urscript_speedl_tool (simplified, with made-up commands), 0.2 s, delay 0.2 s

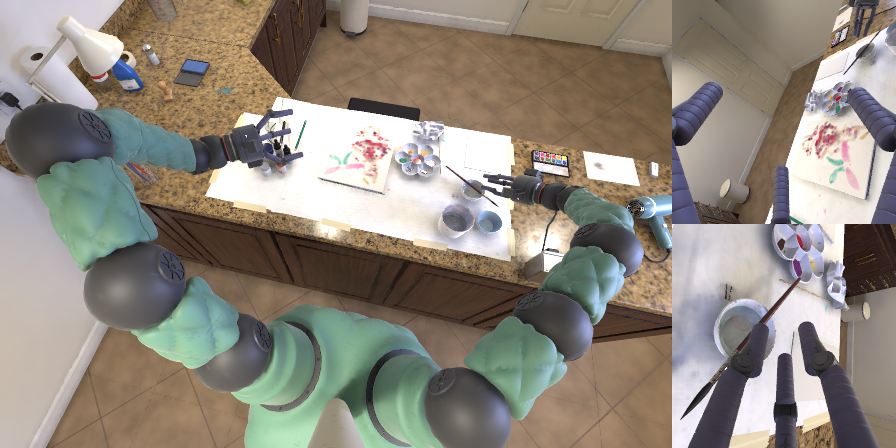R 494 876 570, -58 55 60, -38 -84 39, 30. L -99 609 540, 93 7 36, 32 32 -89, 102. Camera 980, 0 90 43, 100 0 0

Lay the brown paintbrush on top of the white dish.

right: speedl(in_tool([-0.001, 0.016, -0.166, 0.01, 0.00, -0.01]), a=5)
right: rq_move(20)
left: speedl(in_tool([0.001, 0.001, 0.001, 0.00, 0.00, 0.00]), a=5)
left: rq_move(0)
